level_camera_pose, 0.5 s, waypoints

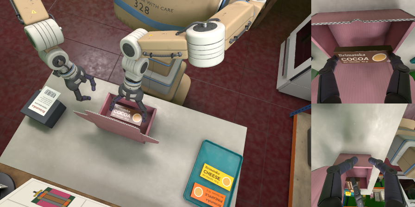R -221 749 330, 24 97 -8, 32 0 95, 26, tips 0 -21 146, 0 21 147. L -64 749 243, -14 89 -43, 95 0 -32, 124, tips 0 71 146, 0 -70 147. Base. Camera 854, 6 93 36, 100 -6 0
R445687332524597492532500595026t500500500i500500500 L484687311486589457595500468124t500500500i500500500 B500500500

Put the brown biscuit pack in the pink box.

Ri500500501 L484706311486589457595500468109t500494502i500510503
